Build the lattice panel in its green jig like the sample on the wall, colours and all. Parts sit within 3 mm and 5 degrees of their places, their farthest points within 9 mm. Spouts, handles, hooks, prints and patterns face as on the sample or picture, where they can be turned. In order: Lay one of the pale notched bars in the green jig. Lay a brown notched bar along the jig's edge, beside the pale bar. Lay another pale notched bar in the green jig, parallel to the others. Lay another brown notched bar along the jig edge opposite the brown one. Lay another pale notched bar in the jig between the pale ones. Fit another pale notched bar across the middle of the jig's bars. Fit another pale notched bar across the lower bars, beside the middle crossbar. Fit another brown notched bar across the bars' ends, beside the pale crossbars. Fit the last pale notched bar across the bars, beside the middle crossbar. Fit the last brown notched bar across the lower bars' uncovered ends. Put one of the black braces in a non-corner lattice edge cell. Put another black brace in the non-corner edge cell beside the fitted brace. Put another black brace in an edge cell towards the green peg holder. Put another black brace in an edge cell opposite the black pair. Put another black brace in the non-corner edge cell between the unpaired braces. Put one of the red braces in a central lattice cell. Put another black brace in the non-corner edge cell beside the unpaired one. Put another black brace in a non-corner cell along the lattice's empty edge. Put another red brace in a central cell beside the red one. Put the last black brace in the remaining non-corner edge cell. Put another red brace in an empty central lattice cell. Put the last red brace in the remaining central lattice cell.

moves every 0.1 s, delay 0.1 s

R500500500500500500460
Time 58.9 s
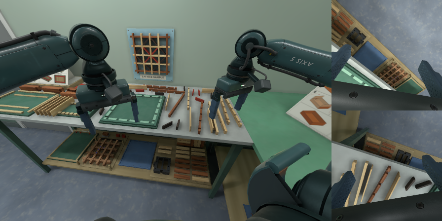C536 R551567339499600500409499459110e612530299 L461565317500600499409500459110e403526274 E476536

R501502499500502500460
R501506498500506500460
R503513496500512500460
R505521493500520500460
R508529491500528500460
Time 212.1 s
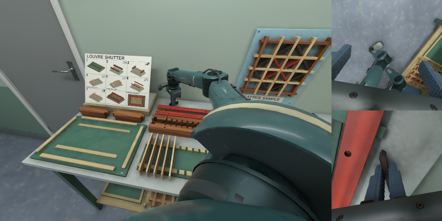C538 R511621423501600508456493590009e542549353 L383591200500600500489500599110e407542129 E450538

R501473500e507488500
R501466500
R500461500
R500464496499500500500
R502472491498500500500
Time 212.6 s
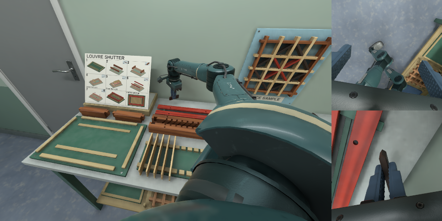C538 R511605423501600508456493590009e546543352 L383591200500600500489500599110e407542129 E450538

R503483483496500500500
R503491476494500501500
R502497477495500501500
R502499484496500501500
R501500492
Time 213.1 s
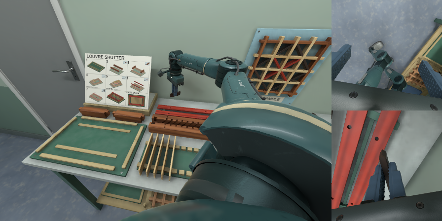C538 R512599415500600502456498590009e553541351 L383591200500600500489500599110e407542129 E450538

hold
hold
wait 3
R500501500
hold
hold
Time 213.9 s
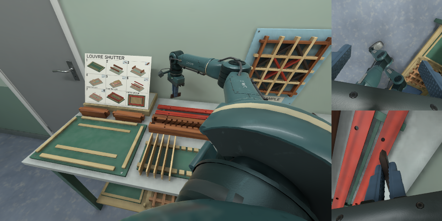C538 R512599413500600500456500590009e554541350 L383591200500600500489500599110e407542129 E450538

hold
B497499500
B490497500
B479494499
B467491499
B456488499
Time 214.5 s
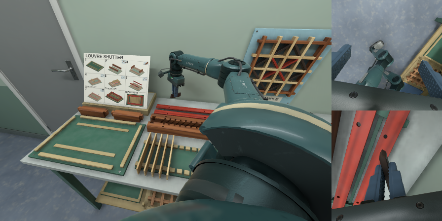C538 R512599413500600500456500590009e557541349 L383591200501600500489500599110e410542128 E450538

B448485499
B441483498
R501500500 B436482498
B434481498
B434481499
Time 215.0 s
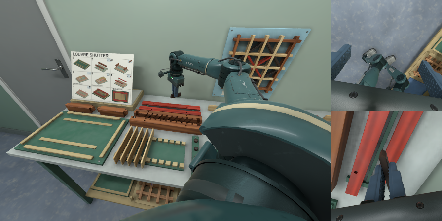C538 R512599413500600500456500590009e558541349 L383591200500600500489500599110e410542128 E450538

B435481499
B439483499
B445485498
B453487498
B462489499
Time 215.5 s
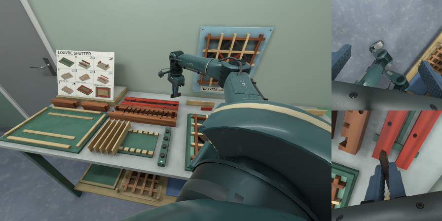C538 R512599413499600500456500590009e554541350 L383591200500600500489500599110e407542129 E450538

B473492500
B484495500
hold
hold
hold
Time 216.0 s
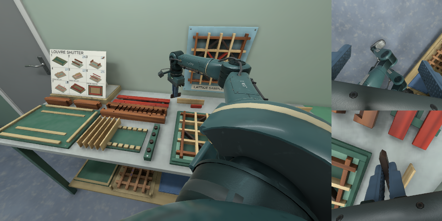C538 R512599413500600500456500590009e554541350 L383591200500600500489500599110e407542129 E450538

hold
hold
hold
hold
R502501493500499500500
